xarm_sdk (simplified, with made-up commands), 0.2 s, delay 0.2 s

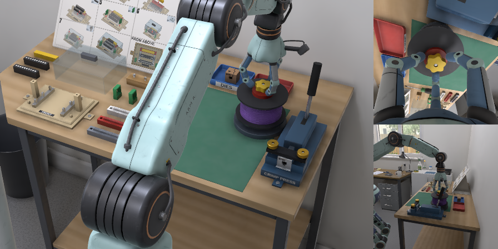R 585 -259 131, 1 0 -100, -80 60 -1, 48, tips 0 -33 147, 28 16 146, -27 16 146. Base. Camera -693 -142 1024, 78 5 -63, 6 -100 0
arm.set_servo_cartesian([585.3, -258.7, 131.4, -179.7, 0.2, -127.1])
arm.set_gripper_position(288)
arm.move_thumb(0.0, -32.8, 146.8)
arm.move_index(27.6, 15.9, 146.1)
arm.move_middle(-27.5, 15.6, 146.1)
base.move(0.0, 0.0, 0.0)

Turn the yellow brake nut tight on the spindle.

arm.set_servo_cartesian([585.4, -258.6, 131.6, -179.7, 0.2, -130.2])
arm.set_gripper_position(161)
arm.move_thumb(0.0, -20.8, 146.9)
arm.move_index(18.6, 10.9, 147.1)
arm.move_middle(-18.5, 10.6, 147.1)
base.move(-0.1, 0.0, 0.0)
